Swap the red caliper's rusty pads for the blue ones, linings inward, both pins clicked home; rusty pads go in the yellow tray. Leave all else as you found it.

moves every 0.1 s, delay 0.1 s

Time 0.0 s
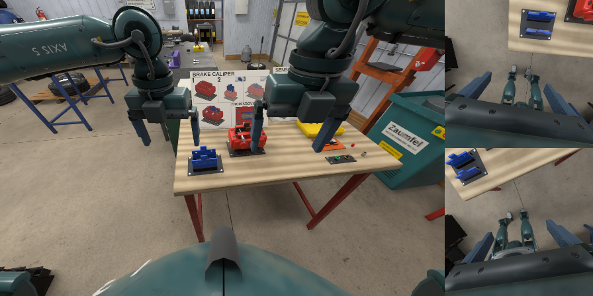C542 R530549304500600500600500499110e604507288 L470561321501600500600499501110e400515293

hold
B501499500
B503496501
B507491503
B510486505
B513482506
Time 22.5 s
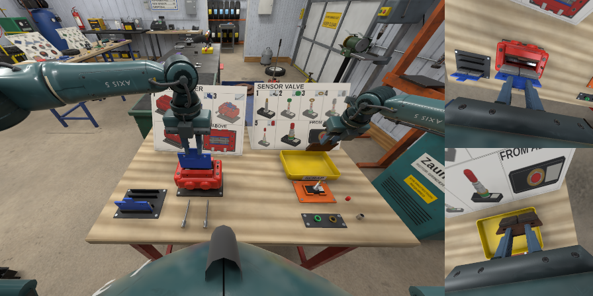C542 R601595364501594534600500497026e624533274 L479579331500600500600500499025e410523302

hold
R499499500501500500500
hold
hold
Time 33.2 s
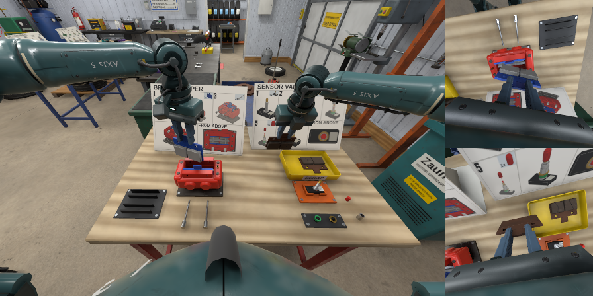C542 R558585361501597526600500499026e609526291 L475573338500600500404500529025e411515299

R545509508505500500500e519507482 L508516503500482500500
R536507505 L502511500500491500500
R527505504503500499500 L500503500
R514502502
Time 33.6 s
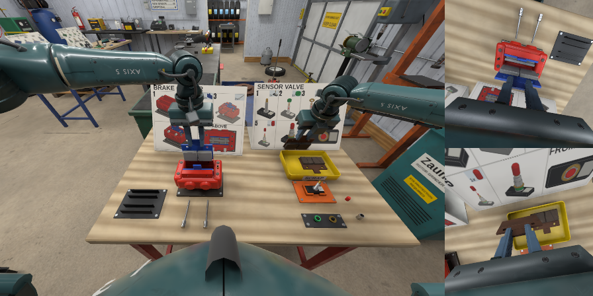C542 R576590364501595532600500498026e617529284 L480579340500600500400500499025e416515302

R504500500
hold
hold
R500509497504500500500 L500502497501500500500
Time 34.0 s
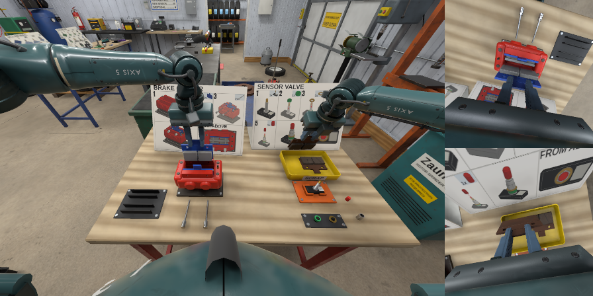C542 R580591365501594534600499498026e618529282 L480579340500600500400500499025e416515302

R500520494507500500500 L500504496502500500500
R500526493508500501500 L500507497
R499524494508500501500 L500508500
R499521495506500500500 L500509502
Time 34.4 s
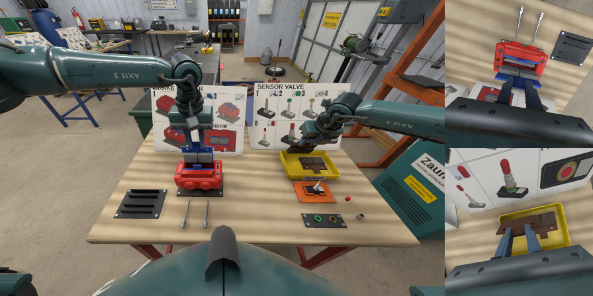C542 R580598363501591541600500498026e621533279 L480580339500600502400500499025e415516302

R499515497 L500509503
R500508498501500500500 L500510502
R500503499501500500500 L500510501
L500511500
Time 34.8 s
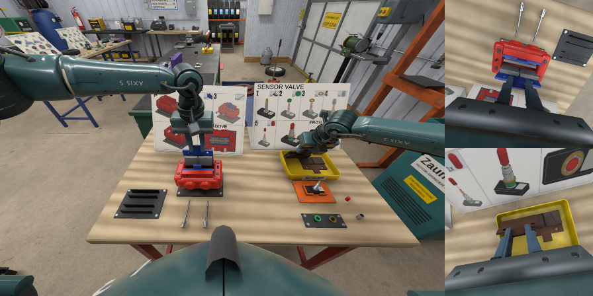C542 R580604362501588547600500498026e622536278 L480585340500600502400500499025e416518303

L500510500
L500506500
hold
hold
